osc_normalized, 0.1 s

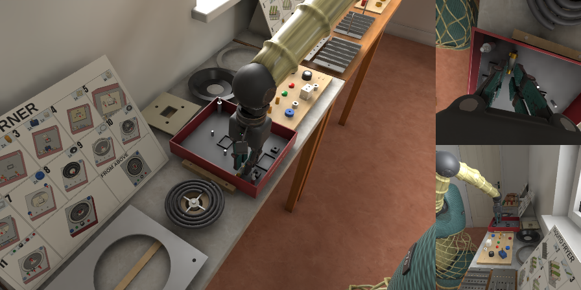R 578 -72 43, 0 0 -100, 100 -1 0, 16. Camera 355 396 664, 37 -57 -74, -83 -56 1

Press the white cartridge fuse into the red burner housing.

[0.001, 0.057, 0.017, 0.000, 0.000, 0.000, 0.72]
